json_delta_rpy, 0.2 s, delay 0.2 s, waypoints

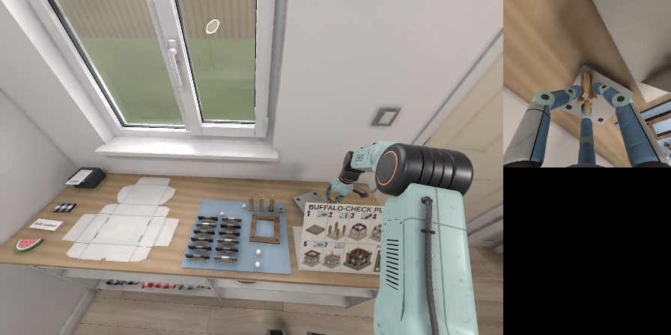R 566 -156 110, 1 1 -100, -41 91 0, 21, tips 0 -18 147, 17 8 152, -17 8 152. Base. Camera 54 215 790, 73 5 -69, 6 -100 0

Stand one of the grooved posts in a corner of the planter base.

{"arm": {"position": {"x": 0.2, "y": 0.0, "z": -0.5}, "grip": 0.20, "thumb": {"thumb_x": 0.0, "thumb_y": -4.0, "thumb_z": -1.1}, "index": {"index_x": 3.5, "index_y": 2.6, "index_z": -1.0}, "middle": {"middle_x": -3.5, "middle_y": 2.5, "middle_z": -1.0}}, "base": {"forward": -0.2, "left": 0.2, "turn_left": 0.0}}
